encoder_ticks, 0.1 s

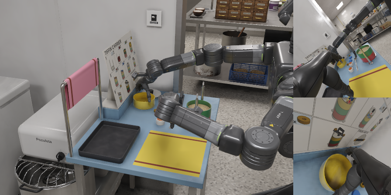R joints 87 3 -97 35 -125 77 -92, 696 -146 877, 0 0 -100, 67 -74 0, 96, tips 15 -28 114, 21 121 114, 4 122 115, -13 123 112, -28 117 92. L joints 68 71 -61 95 143 -64 -71, 449 249 1029, 9 -49 -86, -15 85 -50, 96, tips 15 12 123, 21 -106 124, 4 -106 125, -13 -107 122, -28 -104 102. Torso joints 281. Base. Camera 234 1314 1642, 26 -85 -45, -96 -29 0
3033,2086,944,2452,623,2922,1000,96,15,-28,114,21,121,114,4,122,115,-13,123,112,-28,117,92,2823,2854,1354,3126,3678,1320,1245,96,15,12,123,21,-106,124,4,-106,125,-13,-107,122,-28,-104,102,281,0,0,2048

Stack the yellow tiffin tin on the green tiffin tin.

3016,2079,938,2438,617,2904,1006,96,15,-28,114,21,122,114,4,122,115,-12,122,112,-28,118,92,2823,2854,1354,3126,3678,1321,1245,96,15,12,123,21,-106,124,4,-106,125,-13,-107,122,-28,-104,102,281,0,0,2048
